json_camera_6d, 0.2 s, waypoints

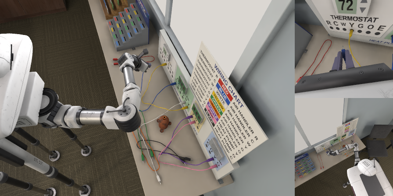R 4 -199 1230, 51 -5 86, 70 61 -38, 11. Base. Camera 1850, 0 -53 -85
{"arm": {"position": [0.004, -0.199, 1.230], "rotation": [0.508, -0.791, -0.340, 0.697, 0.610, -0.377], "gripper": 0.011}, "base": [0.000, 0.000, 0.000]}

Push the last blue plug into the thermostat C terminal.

{"arm": {"position": [0.013, -0.225, 1.247], "rotation": [0.573, -0.721, -0.389, 0.576, 0.692, -0.434], "gripper": 0.000}, "base": [0.000, 0.000, 0.000]}
